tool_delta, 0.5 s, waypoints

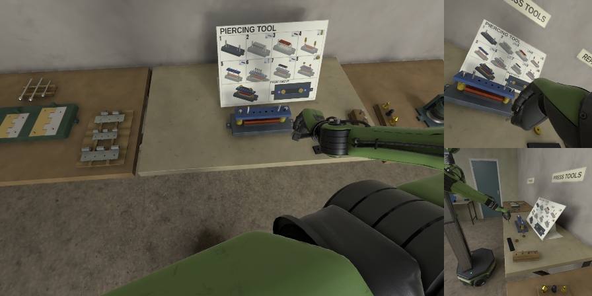R 257 571 412, -9 97 22, 20 -20 96, 5, tips 15 36 124, 24 58 126, 7 54 126, -10 41 62. Base. Camera 716, 0 86 51, 100 0 0

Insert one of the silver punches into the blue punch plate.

R584629478528494442495t500504499i499497499m500499499r500500501 B500500500
